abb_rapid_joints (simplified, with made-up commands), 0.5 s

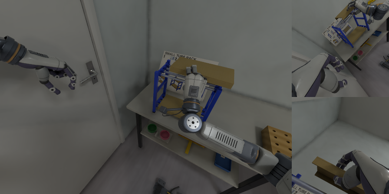R joints 39 41 -57 122 117 74 -95, 594 -191 361, 97 -23 -9, 9 -2 100, 23, tips 16 27 124, 24 65 125, 7 65 125, -10 43 56, -22 41 51. L joints 123 75 -99 112 111 -72 -6, 469 287 379, 0 0 -100, -71 71 0, 30, tips 15 -24 125, 24 -69 125, 6 -69 125, -10 -40 66, -21 -40 59. Torso joints 662. Base. Camera 134 0 631, 75 0 -66, 0 -100 0
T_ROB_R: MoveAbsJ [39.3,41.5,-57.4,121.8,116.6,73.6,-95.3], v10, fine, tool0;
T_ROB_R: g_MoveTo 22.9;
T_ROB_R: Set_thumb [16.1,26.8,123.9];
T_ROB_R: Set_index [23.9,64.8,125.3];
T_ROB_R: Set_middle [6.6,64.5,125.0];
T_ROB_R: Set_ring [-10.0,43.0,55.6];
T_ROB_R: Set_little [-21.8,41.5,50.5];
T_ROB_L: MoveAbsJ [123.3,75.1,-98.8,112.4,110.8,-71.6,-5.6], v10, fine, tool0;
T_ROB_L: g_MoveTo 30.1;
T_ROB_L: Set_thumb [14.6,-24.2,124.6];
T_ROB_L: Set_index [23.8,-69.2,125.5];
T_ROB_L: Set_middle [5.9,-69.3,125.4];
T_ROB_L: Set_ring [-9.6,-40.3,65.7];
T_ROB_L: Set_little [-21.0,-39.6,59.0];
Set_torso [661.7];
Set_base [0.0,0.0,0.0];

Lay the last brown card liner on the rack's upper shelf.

T_ROB_R: MoveAbsJ [41.9,33.1,-59.9,109.6,112.8,71.5,-91.6], v150, fine, tool0;
T_ROB_R: g_MoveTo 8.3;
T_ROB_R: Set_thumb [15.9,34.1,122.5];
T_ROB_R: Set_index [22.8,60.4,124.2];
T_ROB_R: Set_middle [5.7,61.5,124.0];
T_ROB_R: Set_ring [-10.4,42.4,55.8];
T_ROB_R: Set_little [-21.1,40.6,51.1];
T_ROB_L: MoveAbsJ [123.3,75.1,-98.7,112.5,110.8,-71.5,-5.6], v10, fine, tool0;
T_ROB_L: Set_thumb [14.6,-23.6,124.7];
T_ROB_L: Set_index [23.8,-69.4,125.5];
T_ROB_L: Set_middle [5.9,-69.4,125.5];
T_ROB_L: Set_ring [-9.7,-40.2,65.7];
T_ROB_L: Set_little [-20.7,-39.6,59.1];
